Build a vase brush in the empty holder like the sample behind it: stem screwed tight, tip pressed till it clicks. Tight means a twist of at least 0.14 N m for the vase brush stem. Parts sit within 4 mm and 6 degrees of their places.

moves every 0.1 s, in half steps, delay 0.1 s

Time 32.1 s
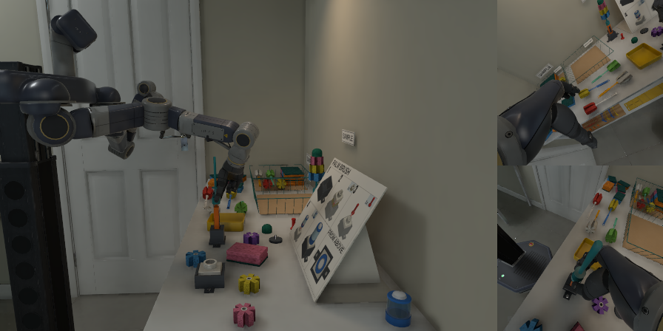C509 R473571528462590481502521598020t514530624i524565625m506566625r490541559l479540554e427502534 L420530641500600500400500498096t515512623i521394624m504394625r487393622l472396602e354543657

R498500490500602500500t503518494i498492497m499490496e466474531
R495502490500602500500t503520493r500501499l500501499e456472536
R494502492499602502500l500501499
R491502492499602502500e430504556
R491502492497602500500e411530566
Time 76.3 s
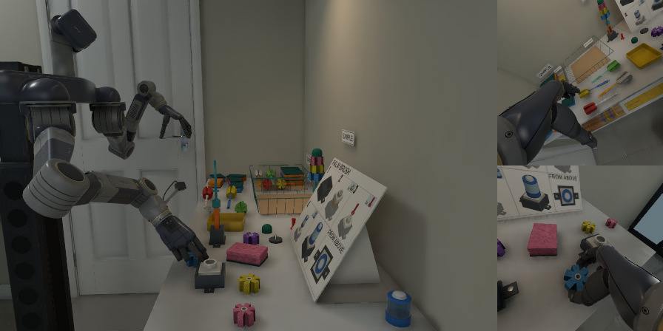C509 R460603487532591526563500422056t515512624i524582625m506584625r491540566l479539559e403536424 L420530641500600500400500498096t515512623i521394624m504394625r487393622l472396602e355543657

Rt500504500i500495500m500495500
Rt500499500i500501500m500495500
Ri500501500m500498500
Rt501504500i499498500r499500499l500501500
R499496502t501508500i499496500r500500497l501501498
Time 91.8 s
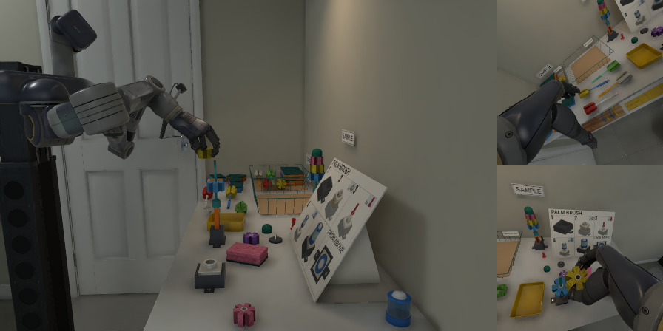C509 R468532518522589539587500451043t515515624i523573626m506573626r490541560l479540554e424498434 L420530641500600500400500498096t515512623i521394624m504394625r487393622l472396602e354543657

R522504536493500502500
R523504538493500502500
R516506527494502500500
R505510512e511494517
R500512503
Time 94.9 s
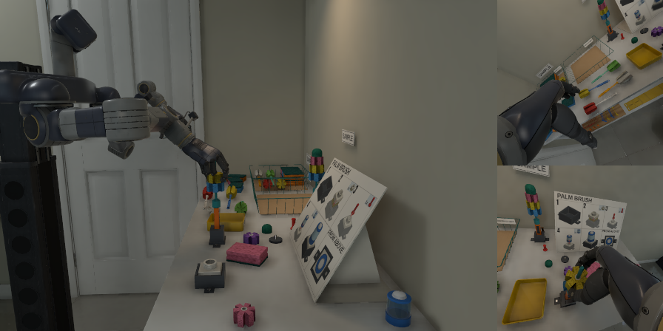C509 R473553527521592534587498451043t516515625i523573626m506573625r490542559l479540554e433504445 L420530641500600500400500498096t515512623i521394624m504394625r487393622l472396602e354543657

R498498499t500503500i500498500m500498500
R498496496t500501500i500499500m500499500
R492490485t500498500i500502500m500502500
R482484472t500497500i500503500m500503500
R473476461t500496500i500504500m500504500
R467470452t500493500i500510500m500510500r500500502l500500501e461480454
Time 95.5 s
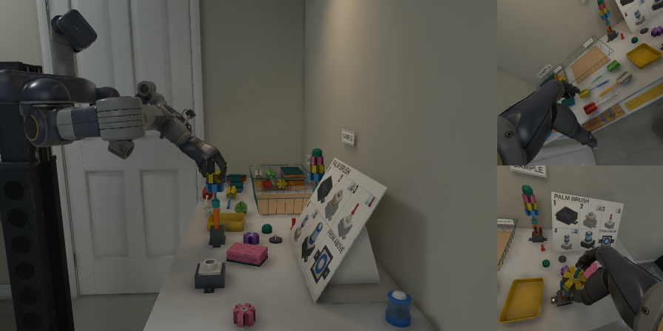C509 R471550523521592533587498451047t515512625i524575626m506575626r490542559l479540554e431504442 L420530641500600499400500498096t515512623i521394624m504394625r487393622l472396602e354543657

R472472458t500489500i500515500m500515500l500499502e464482459
R482482472t500493500l501498503
R490492487r500500502l501499503
hold
R498498499r500500502l500500502
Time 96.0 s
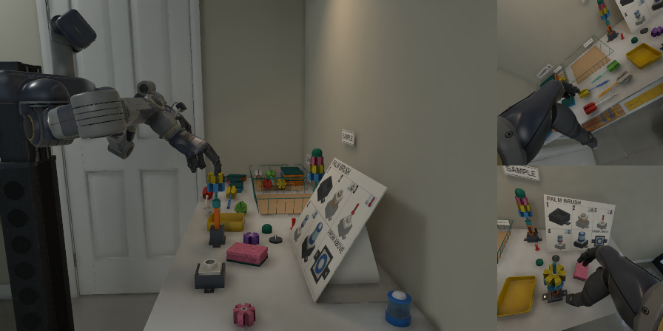C509 R466545515521592534587498451072t515503625i524590626m506590626r490542561l479538557e423501434 L420530641500600500400500498096t515512623i521394624m504394625r487393622l472396602e354543657

Rr500500502
hold
Rr500500502l500501501
R498500496t500503500i500498500m500497500r500499502
R501508480500504500500i500500499m500499500
R505516460499510502500t500505500i500498500m500497499r500499498l500501498
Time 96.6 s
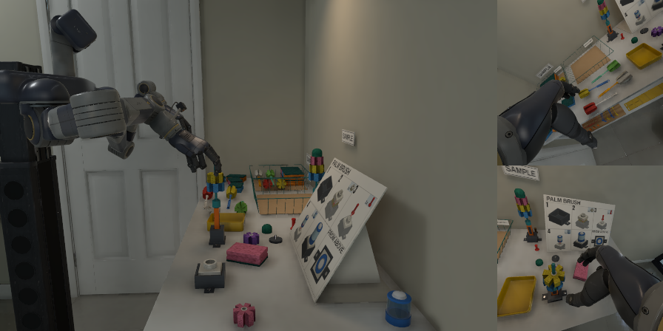C509 R466545515521592533587498451072t515503625i524590626m506590626r490541565l479539559e423501433 L420530641500600500400500498096t515512623i521394624m504394625r487393622l472396602e354543657

R509524437497516500500t499500500i500501500m500499500r500499501l500500501e468508470
R513532417498522499500t500505500i500497500m500496499r500500499l500500499e454514461
R516540401500526500500t500499500i500498500m500499500r500500502l500499501e442518457
R518544392500528500500t500503500m500498500r499500500e438524458
R518544389498530499500t500498500m500501500r500500501e438526461
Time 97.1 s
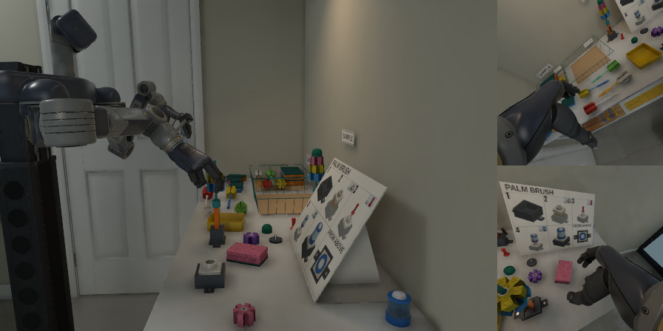C509 R471555493526592528576498435064t515508625i524587625m506586625r490540565l478539559e412504424 L420530641500600500400500498096t515512623i521394624m504394625r487393622l472396602e354543657

R518544389498530499500m500501500e441522468 Le502500501
R518546389501530498500e443522475
R519544388500530497500e447524479 Le501498498
R518544389500530497500e456524484
R518544389501530496500e462524489
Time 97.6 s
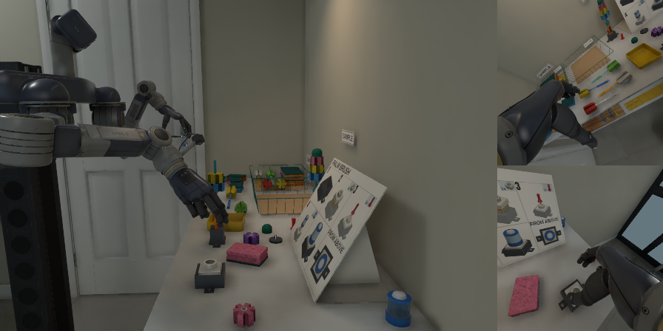C509 R477567462534592519554498416065t515506625i524587625m506587625r490540566l478539559e396511415 L420530641500600500400500498096t515512623i521394624m504394625r487393622l472396602e354543657

R518544389502530494500e467526493
R518544389504528495500e470528495
R518546389504528495500e482530500
R519546393502530494500e489530501
R520548407502526494500e500534506
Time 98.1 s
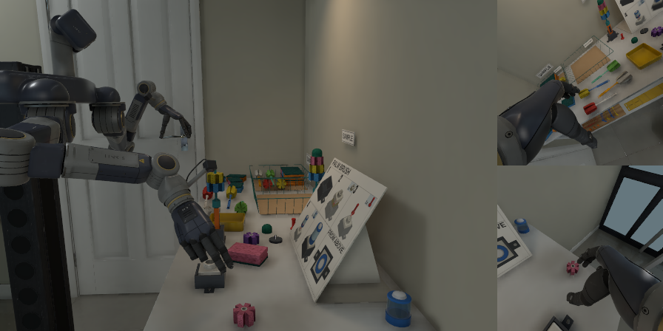C509 R483581431542590512529499404065t515506625i524587625m506587625r490540566l478539559e387519413 L420530641500600500400500498096t515512623i521394624m504394625r487393622l472396602e355543657

R521548429503520497500e509532508
R519540459501512498500e516524509
R516530484500506497500
R508516496
R502502501
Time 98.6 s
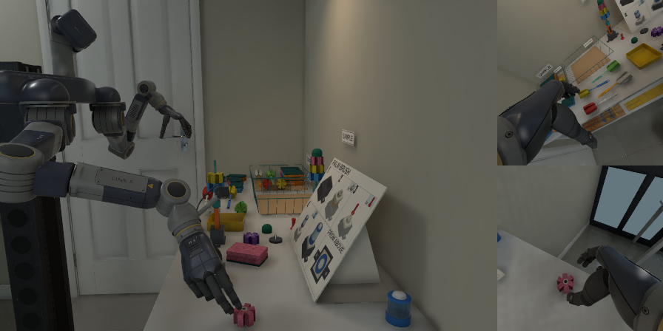C509 R488592417546589507516500401065t515506625i524587625m506587625r490540566l478539559e389526415 L420530641500600500400500498096t515512623i521394624m504394625r487393622l472396602e355543657

hold
hold
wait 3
R499498502
R500498503
hold
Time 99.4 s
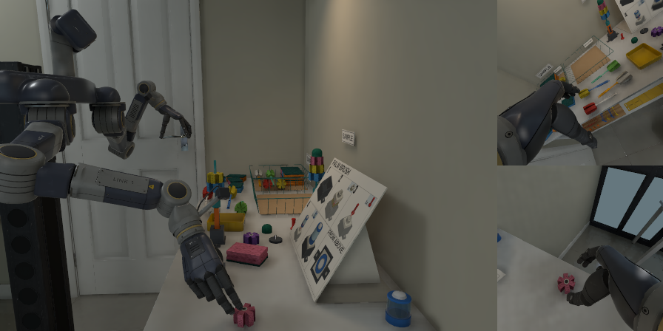C509 R488592417546589507516500401065t515506625i524587625m506587625r490540566l478539559e389527415 L420530641500600500400500498096t515512623i521394624m504394625r487393622l472396602e355543657

hold
R497500500
hold
R500506500
R506516502
R515528504
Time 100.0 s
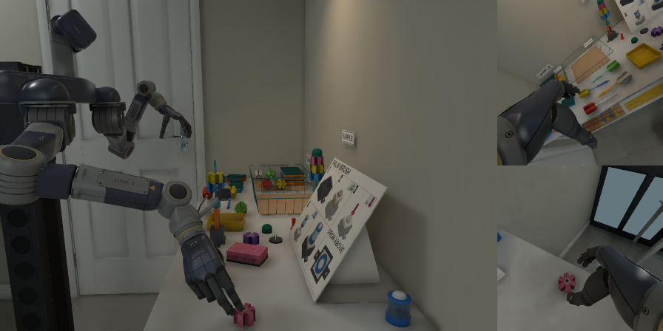C509 R489593417546589507516500401065t515506625i524587625m506587625r490540566l478539559e389527416 L420530641500600500400500498096t515512623i521394624m504394625r487393622l472396602e355543657

R519538503e525518513
R517538504e525516513
R513530503500498500500
R507518501
R502506501500500500500
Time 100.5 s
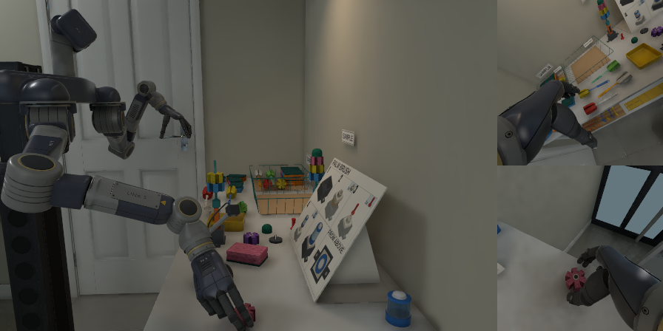C509 R493602418546589507516500401065t515506625i524587625m506587625r490540566l478539559e395532419 L420530641500600500400500498096t515512623i521394624m504394625r487393622l472396602e355543657

hold
hold
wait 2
R500500500t500504500i500495500m500495500
R503500500
Rm500495500
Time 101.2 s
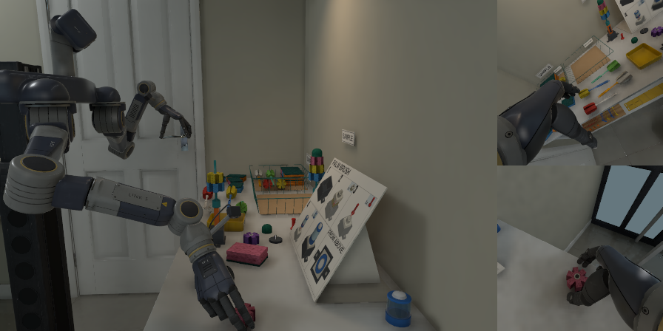C509 R494603418545589507516500401064t515507625i524586626m506586625r490540566l478539559e395533419 L420530641500600500400500498096t515512623i521394624m504394625r487393622l472396602e355543657

Rt500504500i500495500m500495500
Ri500495500m500495500
Rt500504500i500495500m500495500
Rt500504500i500495500m500495500
Rt500504500i500495500m500495500
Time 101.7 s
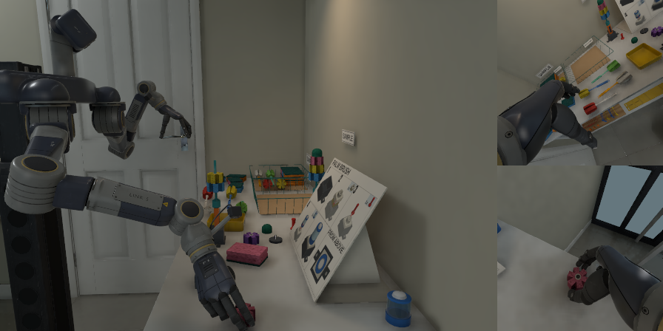C509 R494603418545589507516500401050t515513625i524578626m506578625r490540566l478539559e396533419 L420530641500600500400500498096t515512623i521394624m504394625r487393622l472396602e355543657

Rt500504500i500495500m500495500
Rt500504500i500495500m500495500
Rt500505500i500495500m500495500
Rt499500500i500494500m501500500
R497496500t500502500i500499500m500499500
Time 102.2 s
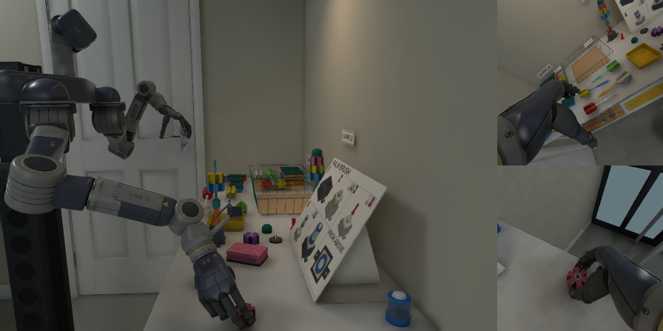C509 R494603418545589507516500401039t515517625i524571626m506571626r490540566l478539559e396533419 L420530641500600500400500498096t515512623i521394624m504394625r487393622l472396602e355543657

R499482502t500507499i500498499m500497499r500500499l501501499
R497464503t501509499r500500497l501501498
R493448518500496500500i500497499m500496499l501501497e496472489
R488440537500492500500r500500497e495464488
R482438558499486502500i499496500r500500497l500500498e493466489
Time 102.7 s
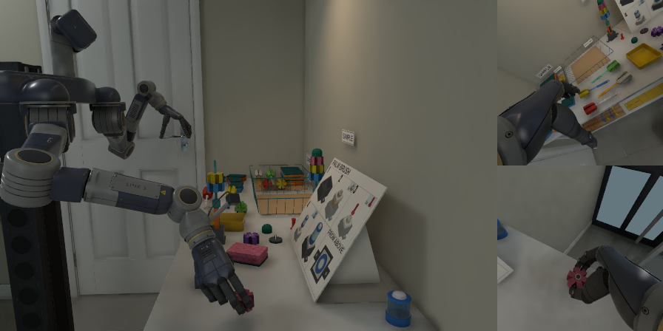C509 R493594421545589508518500402037t515518625i524570625m506571625r490540563l479540557e395529418 L420530641500600500400500498096t515512623i521394624m504394625r487393622l472396602e355543657

R477440577499482504500l500500498e495468490
R472440589499480504500e498472493
R471440593499478502500r499501498l500501498e504466495
R471438593499478502500e510464498
R471438596500476503500e514472502
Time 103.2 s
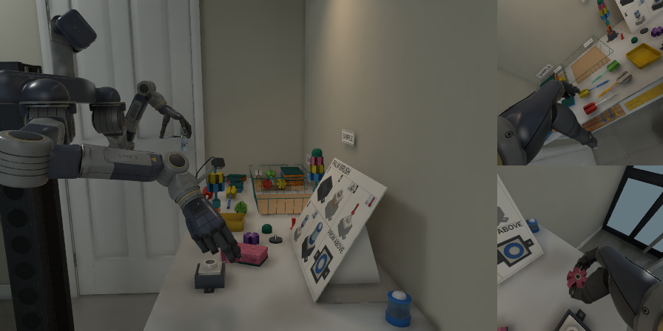C509 R486577444541590514535499406037t515518625i524570626m506571625r490541560l479540554e394520415 L420530641500600500400500498096t515512623i521394624m504394625r487393622l472396602e355543657

R471438596502476501500e517472504
R471438596502476501500e526470509
R471438596500476500500e534470513
R471438593500478500500e538470514
R471438593502478501500e540466518
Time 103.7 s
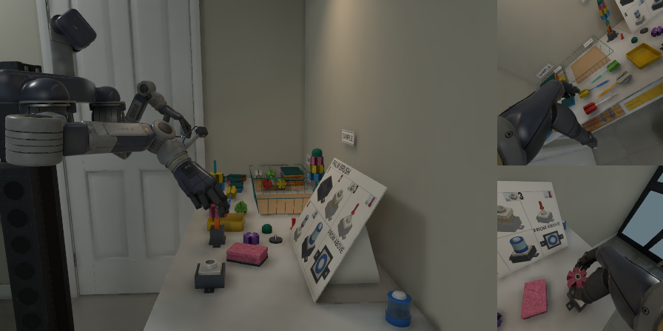C509 R479562468537590522553499415037t515518625i524570626m506571625r490541559l478541553e399512417 L420530641500600500400500498096t515512623i521394624m504394625r487393622l472396602e355543656

R470438595503476500500e543468523
R470438595501476498500e550470531
R471438593501478498500e553470534
R473438595501478498500e556468542
R474440593501478498500e555466546
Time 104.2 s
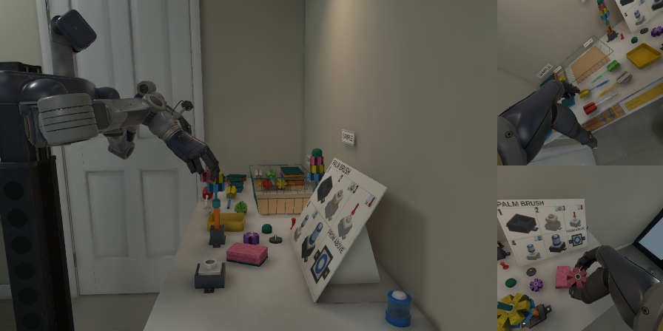C509 R470543497531590531572499430037t515518625i524570626m506571625r490541559l478541553e412503424 L420530641500600500400500498096t515512623i521394624m504394625r487393622l472396602e355543657

R479448587503480500500e551472548
R488458576504484498500e544476547
R499472554501490498500
R506486534
R506496515
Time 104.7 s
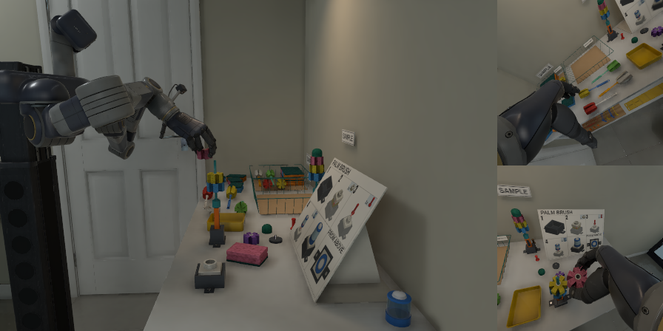C509 R467532518527589536581499441037t515518625i524570626m506571625r490541559l478541553e425495437 L420530641500600500400500498096t515512623i521394624m504394625r487393622l472396602e355543657

hold
hold
hold
hold
hold
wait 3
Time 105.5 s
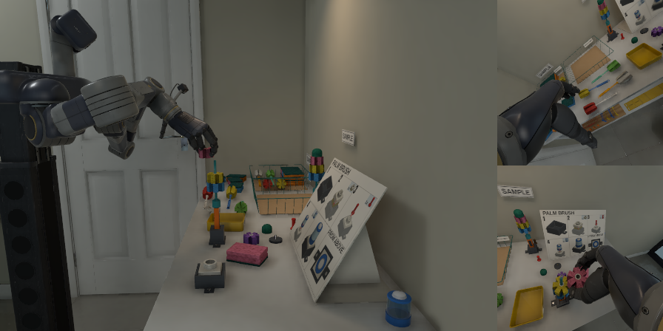C509 R467532519527589536581499441037t515518625i524570626m506571625r490541559l478541553e427494439 L420530641500600500400500498096t515512623i521394624m504394625r487393622l472396602e355543657

hold
R497500497
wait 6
R507500511
R516502524497500500500
R523504532
R523504532497498500500
R515506523
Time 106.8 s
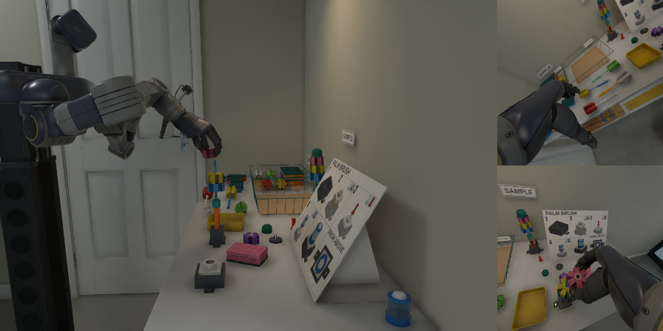C509 R471532524527590535581498441037t515518625i524570626m506571625r490541559l478541553e431494445 L420530641500600500400500498096t515512623i521394624m504394625r487393622l472396602e355543657

R507508511499500502500
R502510501e503498505
R498512496
R497510497
R497510497
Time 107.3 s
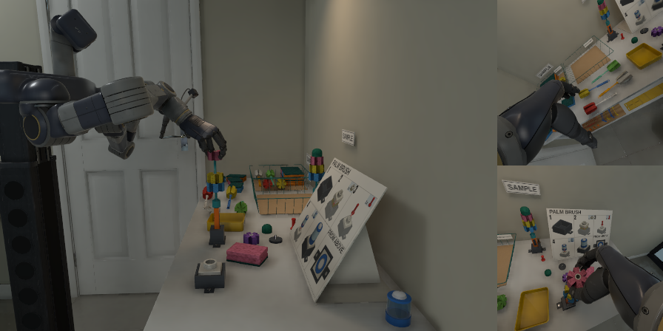C509 R473535527526591534581498442037t515518625i524570626m506571625r490541559l478541553e433494448 L420530641500600500400500498096t515512623i521394624m504394625r487393622l472396602e355543656

hold
hold
hold
R498510499
R498522499
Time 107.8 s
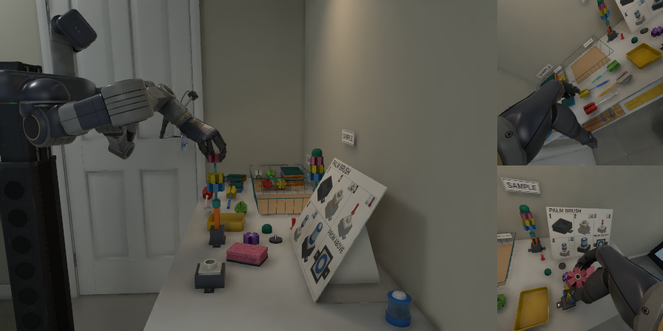C509 R473537527526591534581498442037t515518625i524570626m506571625r490541559l478541553e433495448 L420530641500600500400500498096t515512623i521394624m504394625r487393622l472396602e355543656

R498530499
R498534499
R497528497e502510501
R497518497e500502500
hold
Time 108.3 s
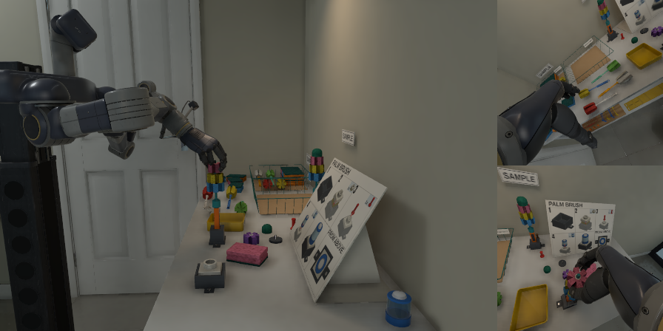C509 R473545527526591534581498442037t515518625i524570626m506571625r490541559l478541553e434499448 L420530641500600500400500498096t515512623i521394624m504394625r487393622l472396602e355543656

R498502499
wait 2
R497498497t500505499i500497499m500497499
R495494496t500502500i500499500m500499500
R490490487t500499500i500501500m500501500
R479486475t500498500i500503500m500502500
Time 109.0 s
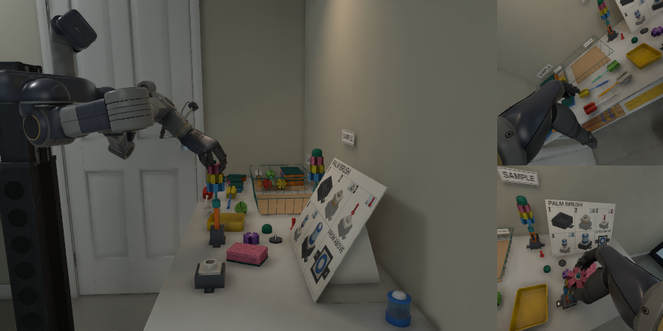C509 R473545527526591534581498442038t515517625i524570626m506571626r490541559l478541553e434499448 L420530641500600500400500498096t515512623i521394624m504394625r487393622l472396602e355543657

R468476463t500497500i500504500m500504500
R463468453t500496500i500505500m500505500
R468474460t500489500i500514500m500512500r500500502l500500502e468486463
R478482474i500514500m500513500
R489492488t500494500l501498503
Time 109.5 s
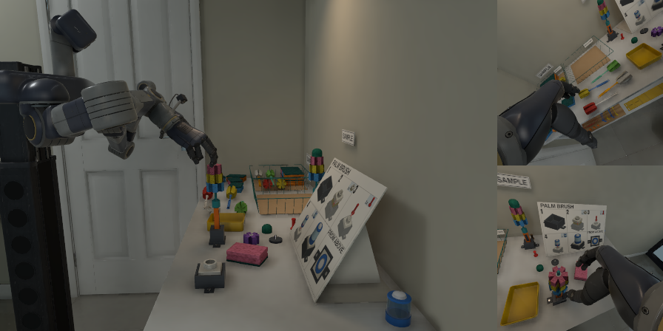C509 R465539517526590534581498442056t515510625i524581626m507581626r490541560l478541554e427497439 L420530641500600500400500498096t515512623i521394624m504394625r487393622l472396602e355543657

R495498496r500500502l501498503
Ri500500499m500501500r500500502
Rr500500502l500500502
Rr500500502l500500502
Rr500500502
R501496498t500503500i500496501m500496500r500500502
R512484505498494499500
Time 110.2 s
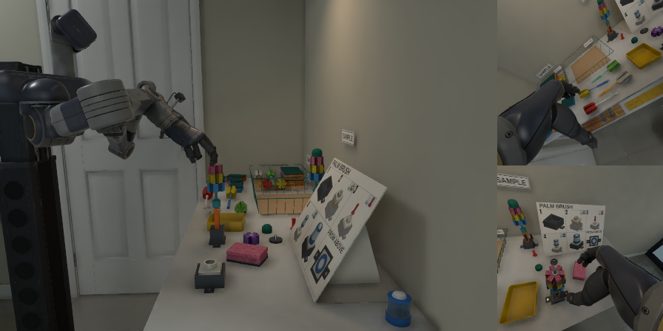C509 R464538516526591534581498442066t515506625i524587625m507588626r490541565l478539559e426496437 L420530641500600500400500498096t515512623i521394624m504394625r487393622l472396602e355543657

R525470511497486500500t500503500
R545452517496474502500i500499500
R564442523495464503500t500505499i500498499m500497499r500500498l501501498e499488502
R579448530496456502500t500500499i500501500m500499500r500499500l501500500e506498508
R585464535497452503500t500505500i500498500m500497500r500500499l500500499e519514518
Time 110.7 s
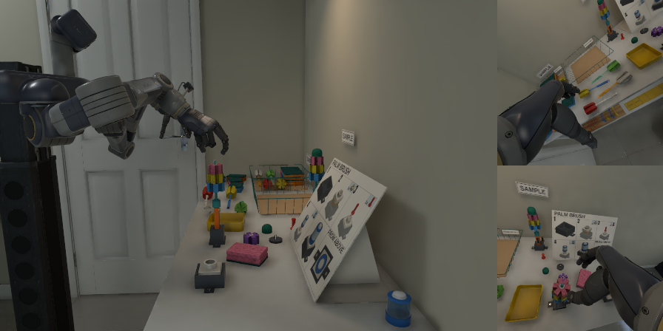C509 R472530520520592534589498454059t515509625i524583626m507584626r490541566l478539559e426494438 L420530641500600500400500498096t515512623i521394624m504394625r487393622l472396602e355543657

R587496534499452502500t500499500i500501500m500501500r500500502l500500501e523530519
R581526531500454500500r500500501l500500501
R573562528503460500500
R565590526504464501500
R553606521503470500500e518576525
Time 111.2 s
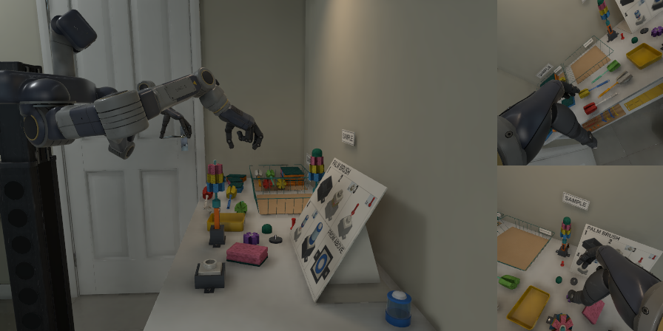C509 R497531530500593537600500500057t515511624i524583625m507583625r490540566l479539559e432503444 L420530641500600500400500498096t515512623i521394624m504394625r487393622l472396602e355543657

R544616519503474500500e512572526
R540618518506476500500e508572528
R538620517506478500500
R537620515504480498500
R536618517503480500500
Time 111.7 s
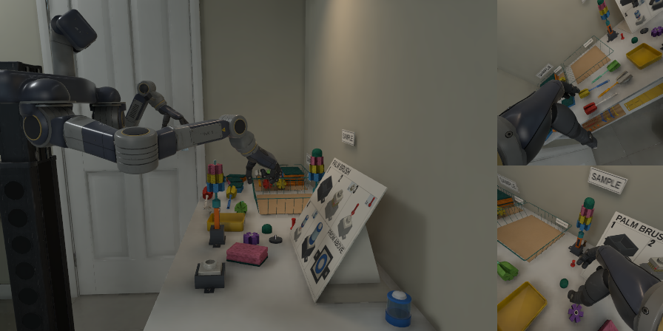C509 R510562536489591539597501526057t515511624i524583625m507583625r490540566l479539560e436523452 L420530641500600500400500498096t515512623i521394624m504394625r487393622l472396602e355543657

R529610519503482500500
R519596518504486498500e505544556
R506572515
R498544512500498500500
R495520506
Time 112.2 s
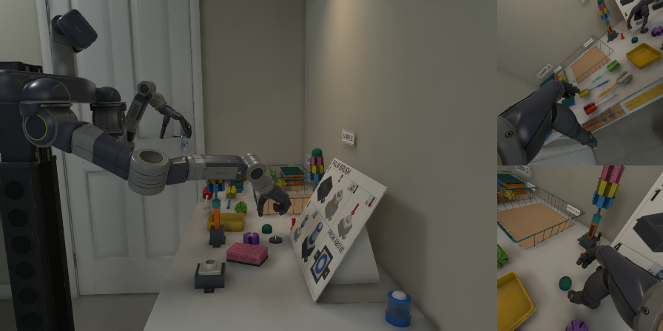C509 R517589541483590540592500540057t515511624i524583625m507583625r490540566l479539560e437537467 L420530641500600500400500498096t515512623i521394624m504394625r487393622l472396602e355543656

R496506502
hold
hold
hold
R495510503
R492524509501500498500
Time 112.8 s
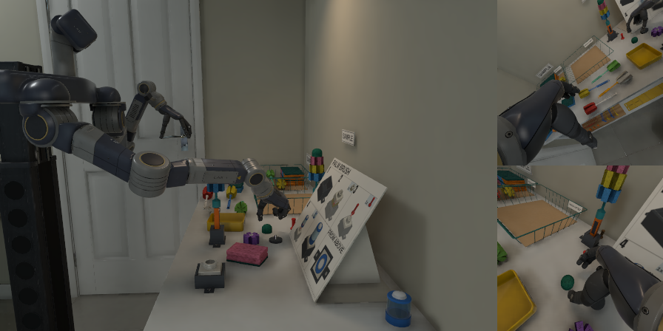C509 R517592542483590539592500540057t515511624i524583625m507583625r490540566l479539560e437539468 L420530641500600500400500498096t515512623i521394624m504394625r487393622l472396602e355543656

R490536512
R490540515
R490534515
R492524509
R495512503
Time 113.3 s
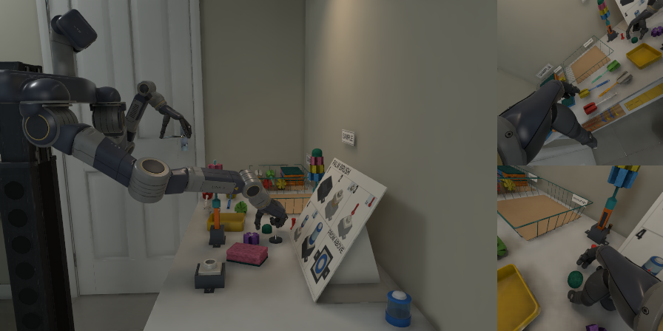C509 R515602546483590540592500540057t515511624i524583625m507583625r490540566l479539560e435543472 L420530641500600500400500498096t515512623i521394624m504394625r487393622l472396602e355543656

R497502500
hold
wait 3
R498500499t500505500i500496500m500496500
R497502500499500502500i500495500m500495500
Rt500505500i500495500m500495500
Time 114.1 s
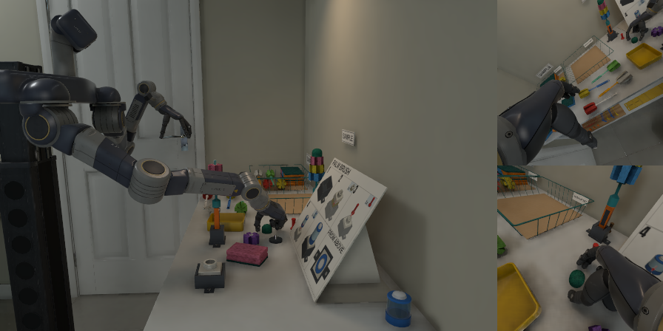C509 R515603546483590540592499540056t515511624i524582625m507583625r490540566l479539560e435544473 L420530641500600500400500498096t515512623i521394624m504394625r487393622l472396602e355543656

Rt500504500i500495500m500495500
Rt500504500i500495500m500495500
Rt500504500i500495500m500495500
Rt500503500i500495500m500495500
Rt500504500i500495500m500495500
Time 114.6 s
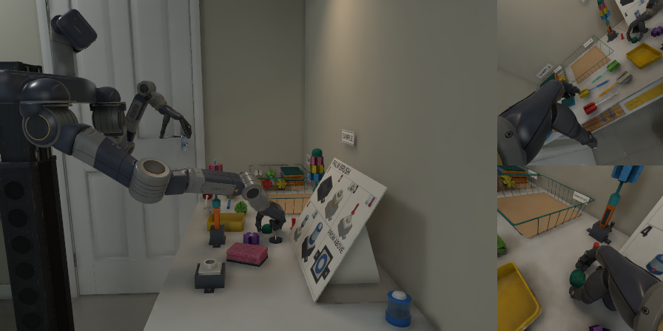C509 R514603547483590539592500540039t515519624i524573625m506573625r490540566l479539560e435544473 L420530641500600500400500498096t515512623i521394624m504394625r487393622l472396602e355543656

Ri500495500m500495500
Rt500504500i500495500m500495500
Rt500504500i500495500m500495500
Rt500499500i500495500m499500500
R497494497t500505499i500498499m500498499
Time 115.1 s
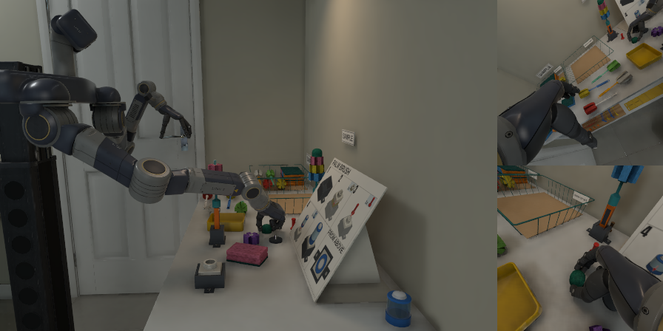C509 R514603547483590539592500540030t515521625i524567626m507567626r490540566l479539560e435544473 L420530641500600500400500498096t515512623i521394624m504394625r487393622l472396602e355543656

R497480497t500511498i499496499m500496498r500500497l500500498
R495458496500502500500t501515497i499496498m500495498l501500497e507480480
R489428491500506500500t501510498i499496499m500496499r500500497e505466457
R479404485500510500500t501511498i499494499m500494499r500500497l501501497e502456442
R466392479498514499500t501512498i499493499m500493498r500500497e497448432
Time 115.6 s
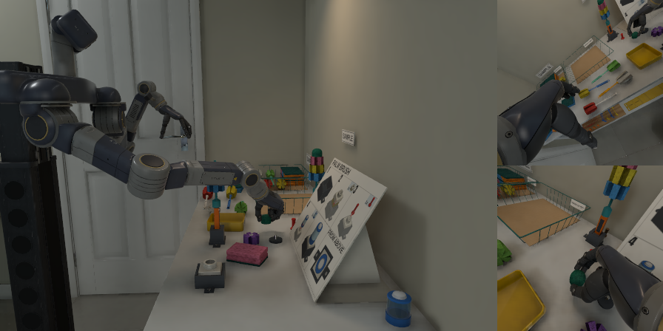C509 R513591546484590540593500537029t515523624i524567625m506567625r490540563l479539557e436540468 L420530641500600499400500498096t515512623i521394624m504394625r487393622l472396602e355543657

R457388474497516500500t501513497l500500498e493442431
R455384470497518500500t501515497i499493498r500500497l500500498
R455384470497520500500l500500498
R454384471499520502500r500501497l500501498e489438457
R452386470499522502500l500501498e487434460
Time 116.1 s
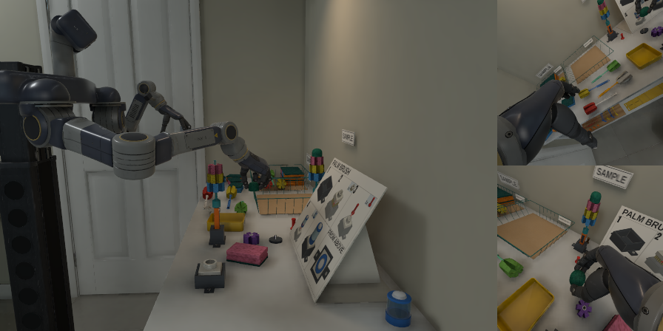C509 R502560538492591540598500520028t515523624i524566625m506567625r490540559l479540553e434524450 L420530641500600500400500498096t515512623i521394624m504394625r487393622l472396602e355543657

R446390465499524502500e484438466
R438394461500526500500t502514497r500501499l500501499e480438465
R430412456500530500500e473440464
R425434452502532501500e467454462
R423464451503534503500r499501499l500501499e464468462
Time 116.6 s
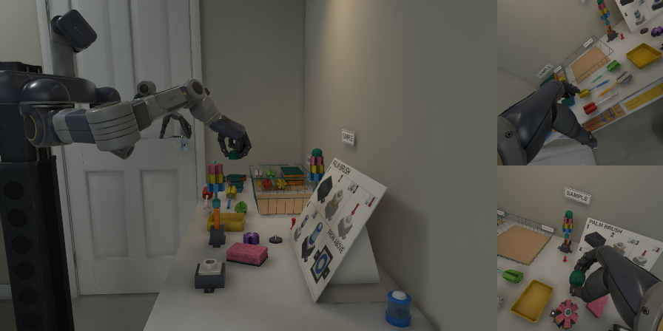C509 R488535529502592540600499497028t516523624i524566625m506567625r490541557l478541552e428507439 L420530641500600500400500498096t515512623i521394624m504394625r487393622l472396602e355543657

R425490452503534503500e468480470
R434504463503532500500e475488477
R447508476503526500500e486490488
R468506494502516501500
R487502510502508501500
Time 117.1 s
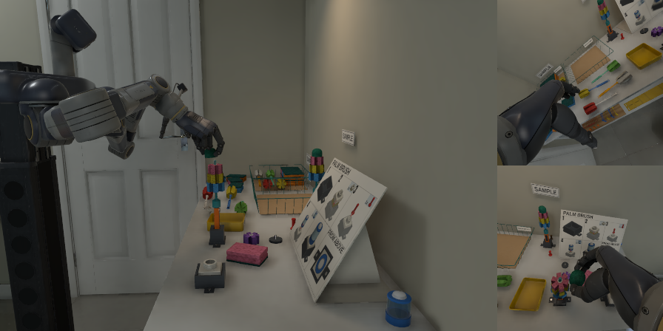C509 R470532517515590540594499465028t516523624i524566625m506567625r490542556l478542551e420501431 L420530641500600500400500498096t515512623i521394624m504394625r487393622l472396602e355543657

R497500510
hold
hold
R497498500
hold
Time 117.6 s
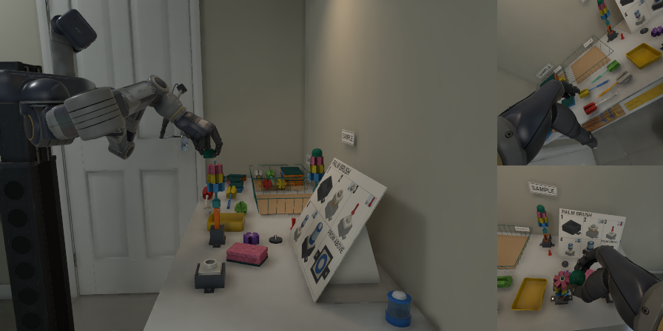C509 R469532519516590540593500463028t516523624i524566625m506567625r490542556l478542551e422500432 L420530641500600500400500498096t515512623i521394624m504394625r487393622l472396602e355543657

hold
hold
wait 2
R504500511
R511502525499502502500
R514504533497502500500
